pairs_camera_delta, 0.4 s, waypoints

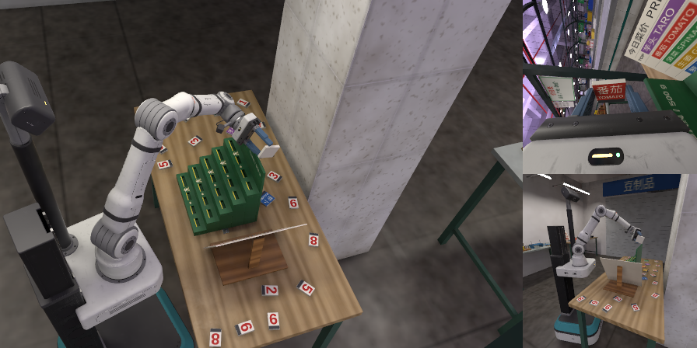R 11 -87 1610, 67 72 -18, -44 58 68, 57. Base. Camera 1572, 11 -63 -77

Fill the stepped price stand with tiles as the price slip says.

position x=-87 y=-31 z=+35 rotation rx=-21.2 ry=-25.2 rz=-18.0 grip=-10 | base forward=+0 left=+0 turn_left=+0.0
